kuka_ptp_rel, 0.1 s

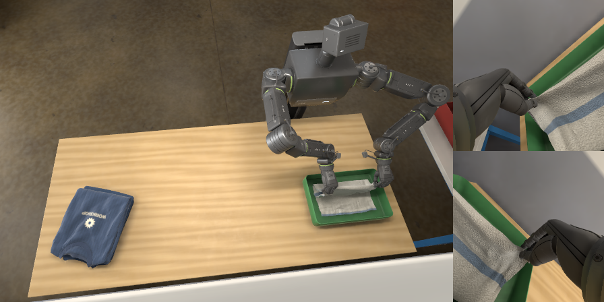R joints 99 9 -127 111 26 -72 122, 508 32 134, 30 4 -95, 94 13 31, 3, tips 14 29 104, 18 43 106, 3 45 108, -11 38 102, -23 39 92. L joints 87 70 -117 124 8 -52 95, 506 266 133, 30 0 -95, -95 -1 -30, 0, tips 14 -30 104, 18 -42 105, 3 -38 105, -11 -38 102, -23 -40 92. Torso joints 761. Base. Camera 833 -502 1320, -44 5 -90, 10 100 1

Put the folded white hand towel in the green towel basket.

R: PTP_REL {A1 -2.50, A2 0.56, A3 1.39, A4 -2.59, A5 -0.31, A6 0.85, A7 -2.14}
R: GRIP(0.3)
L: PTP_REL {A1 -0.73, A2 -1.71, A3 -0.09, A4 -2.64, A5 0.59, A6 1.26, A7 0.27}
SET_torso({t1 3.0})
